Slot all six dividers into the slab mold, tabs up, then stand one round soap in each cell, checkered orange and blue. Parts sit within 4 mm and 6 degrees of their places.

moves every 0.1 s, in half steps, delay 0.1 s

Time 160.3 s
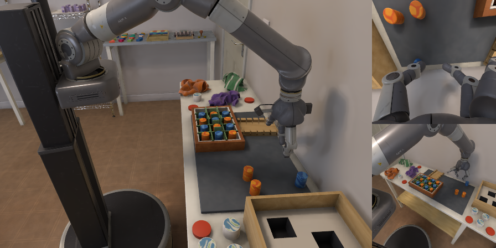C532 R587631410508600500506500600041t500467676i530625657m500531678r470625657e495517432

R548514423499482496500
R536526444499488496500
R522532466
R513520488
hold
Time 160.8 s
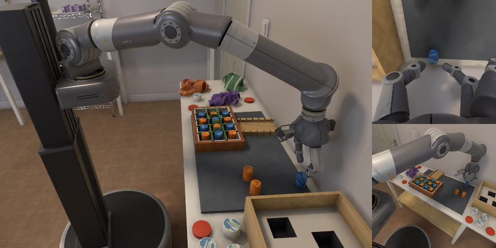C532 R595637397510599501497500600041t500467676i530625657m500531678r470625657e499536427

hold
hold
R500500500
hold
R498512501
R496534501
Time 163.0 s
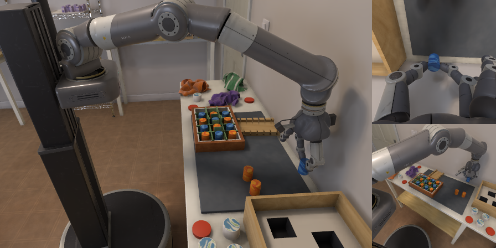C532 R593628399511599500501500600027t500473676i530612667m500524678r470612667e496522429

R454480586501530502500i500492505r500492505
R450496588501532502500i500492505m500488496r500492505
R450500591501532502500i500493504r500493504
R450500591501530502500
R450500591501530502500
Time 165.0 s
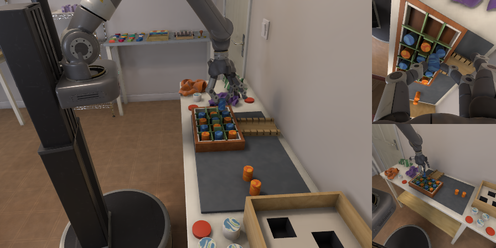C532 R538624499504599490594500535027t500474676i530594676m500524678r470598676e470482495

R470512557500508500500e482504540
R482512536
hold
R498502501
hold
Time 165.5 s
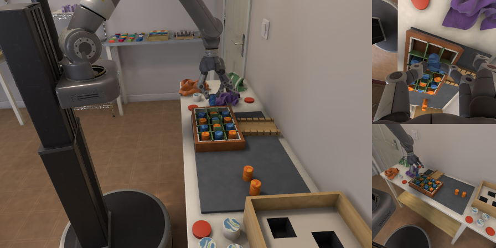C532 R532626510503599490596500530027t500474676i530594676m500524678r470598676e467482501

R500500500
R500516500
R499544498500502500500
R500560500
R501552502
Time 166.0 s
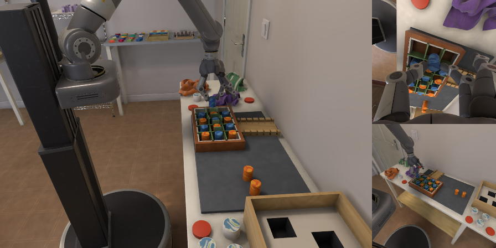C532 R532633510503599490596500529027t500474676i530594676m500524678r470598676e471487503

R500536500
R499522498
R499512498t500504499m500494498
R500506500t500501500m500499500
Rt500498500m500501500
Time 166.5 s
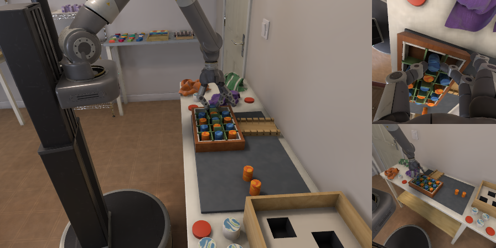C532 R532640510503599490596500529028t500473676i530594676m500524678r470598676e475491504

Rt500497500m500503500
Rt500496500m500503500
hold
Ri500512494m500502500r500510494
Ri500520489r500516490
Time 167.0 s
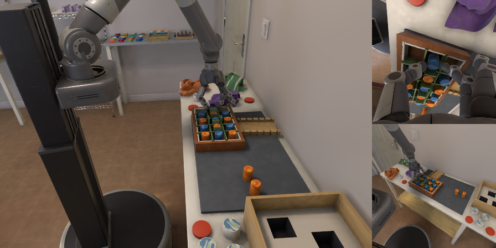C532 R532640510503599490596500529035t500469676i530594676m500528678r470598675e475491504

R500482500r500516490
R502458499i500515490m500501500r500516489
R503452480t500498500i500512491m500503500r500513490
R507464455i500510492
R516482427i500507495r500505496
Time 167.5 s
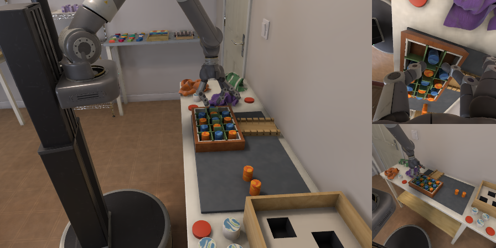C532 R532632507503599490596500529039t500468676i530619661m500530678r470621660e471485500

R520494406503500500500i500504497
R522498395r500501499
R521498393503500500500
R521500396504500502500
R522500395r500503497
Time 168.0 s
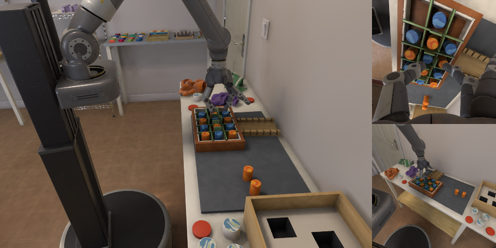C532 R538631481503600492596499529041t500467676i530625657m500532679r470622660e476484483

R523500392503500500500
R522500395503500500500
R522500395503500500500
R522500395503500500500
R521500396504500502500r500504496
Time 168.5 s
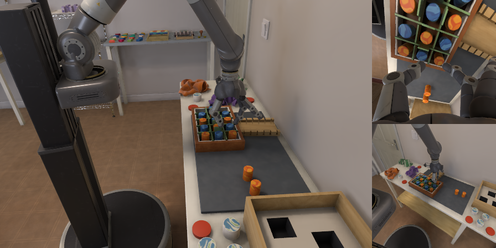C532 R544631451502600495596500530041t500467676i530625657m500532678r470622660e481486464

R522500395
R522500395503500500500
R522500395503502500500r500503497
R519502394503502500500
R520508399r500503497
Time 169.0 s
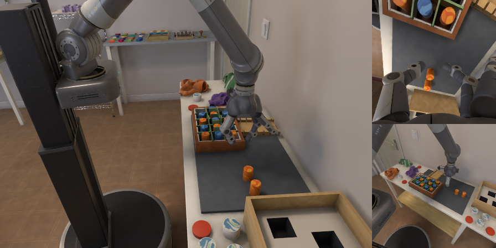C532 R550631422500600499596500529041t500467676i530625657m500532678r470622660e485493446

R517520418502500499500
R512534449
R505528476
R502510493r500503497
hold
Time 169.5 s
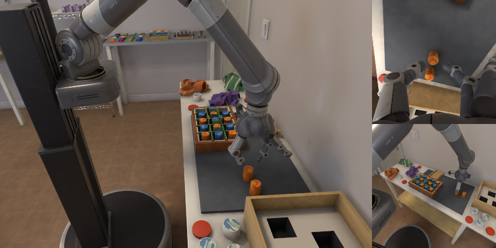C532 R554637406500600500596500529041t500467676i530625657m500532678r470621660e488501437

hold
R498522501r500503497
R497542502
R498542501
R500528500t500505500m500495500r500506495
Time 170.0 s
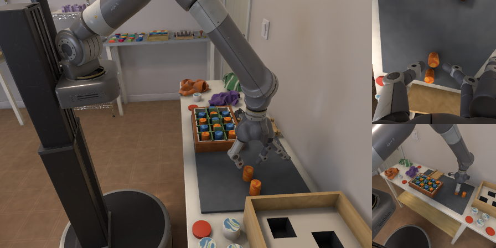C532 R553643406500600500596500529041t500467676i530625657m500532678r470619662e490504437

R500514500t500506500m500494500
R500506500m500494500
Rt500506500m500494500
Rt500502499m500497499r500501499
Rt500505498i500498502m500493497r500499501
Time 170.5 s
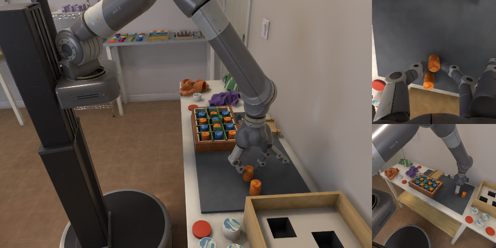C532 R553646406501600500596499529030t500473676i530625657m500526679r470624658e491506436

Rt500507497i500494505m500488496r500495504
R500496500t500508497i500491508m500488496r500491507
R500478500i500492507r500491507
R498456501t500507498i500492506r500492506
R497430502i500492506r500492505
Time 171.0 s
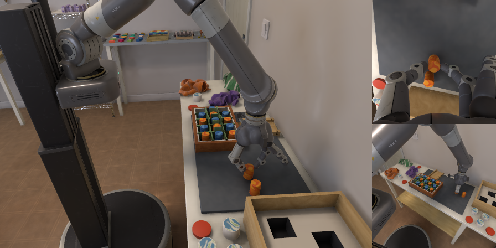C532 R553641406501600500596499529028t500474675i530615666m500525678r470614666e489502437

R496414508500498500500i500494504r500492505
R488424538501492502500r500492505
R477446571501488502500r500492505
R470472591498486501500i500502499r500492504
R468492598498486501500
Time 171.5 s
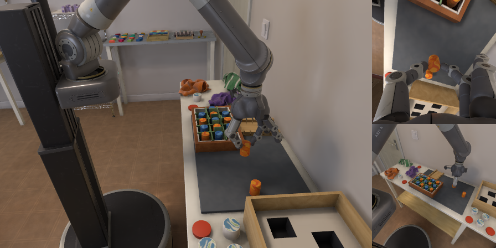C532 R549624419501600500593499537028t500474675i530604673m500525678r470601673e480488446

R466500599501486502500
R467502598501486502500r500495502
R467500601501484502500
R467500601501484502500
R466500599500484500500
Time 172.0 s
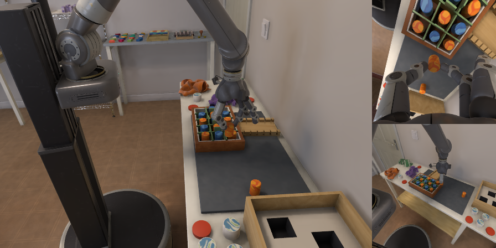C532 R540624447501600500587499550028t500474675i530607671m500525678r470595676e475480458

R466500599500486500500
R467500601501486502500
R467500601501484502500
R468500598500484500500
R466500599500484500500
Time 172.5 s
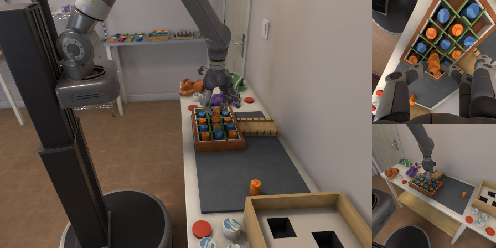C532 R530624475501600500578500562028t500474675i530607671m500525678r470594676e470476470

R467500601501486502500
R469500600501486502500
R468500598501486502500
R468502592500488500500e487498549
R474508576500492500500
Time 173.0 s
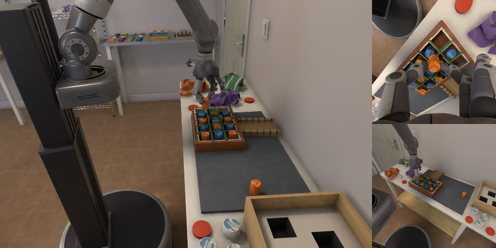C532 R521624502500600500569500572028t500474675i530607671m500525678r470594676e466475483

R482512553
R493510525
hold
hold
hold
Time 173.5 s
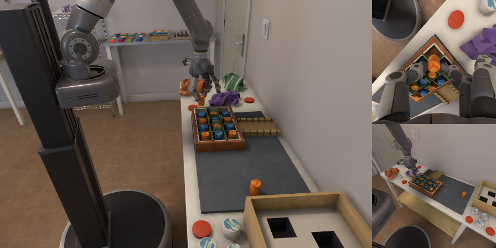C532 R519626510500600500568500573028t500474675i530607671m500525678r470594676e466476487

R497528500
R497556500500498500500
R498560501
R500544500
R499528498
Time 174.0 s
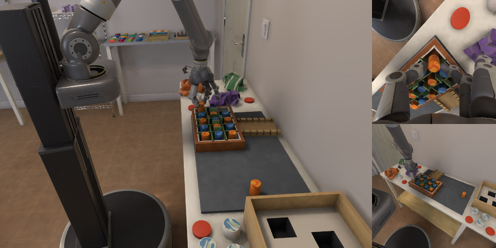C532 R518638510500600500568500574028t500474675i530607671m500525678r470594676e473483490

R499516498t500505499m500491498
R500508500t500502499i500501500m500497499
R500504500t500499500m500501500
Rt500498500m500502500
Rt500497500i500500501m500503500
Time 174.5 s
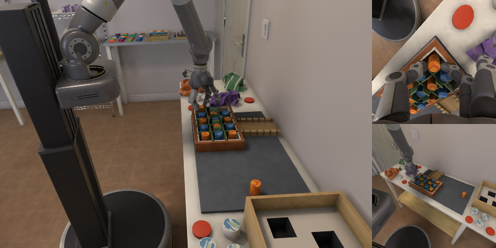C532 R518640510500600500568500574031t500473676i530607671m500527678r470594676e475484490

Ri500500501
Ri500502499m500501500r500504498
Rt500499500i500509494r500515492
R500490500t500499500i500513490r500517491
R500468500t500499500i500511491r500516490
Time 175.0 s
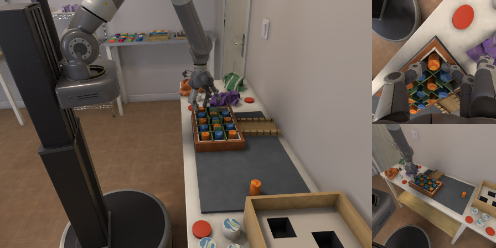C532 R518640510500600500568500574035t500470676i530613667m500528678r470606670e474484490

R503454490t500496500i500509493m500503500r500515490
R508460467i500509492r500513490
R518476443i500509492r500509493
R527488421i500505496r500504496
R530496406500498500500i500503497r500505496
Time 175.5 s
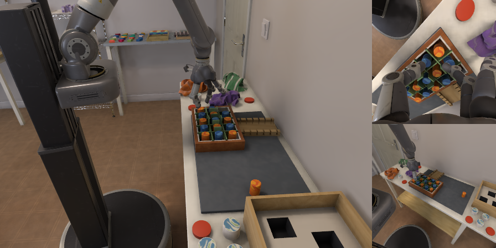C532 R522631498500600500568500574041t500467676i530620661m500531678r470621661e471479481

R531500400i500505496
R531500400500498500500
R531500400r500501499
R530500399500498500500
R530500399
